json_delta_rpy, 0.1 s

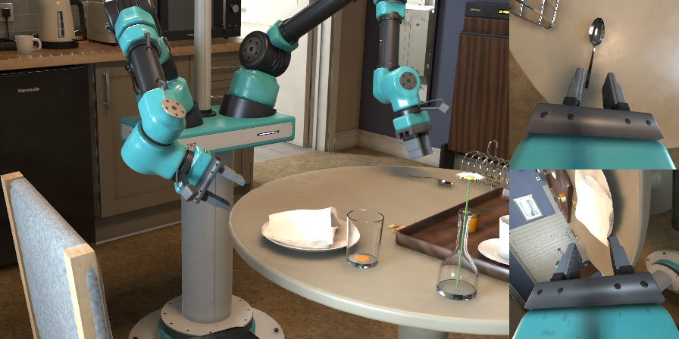R 733 -448 107, 42 76 -50, -23 -44 -87, 47. L 668 223 74, 42 4 -91, 10 -100 0, 32. Camera 1824 -1256 554, -75 60 -28, 62 79 2

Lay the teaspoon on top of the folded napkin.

{"right": {"position": {"x": -12.0, "y": -6.8, "z": 13.1}, "grip": 0.53}}
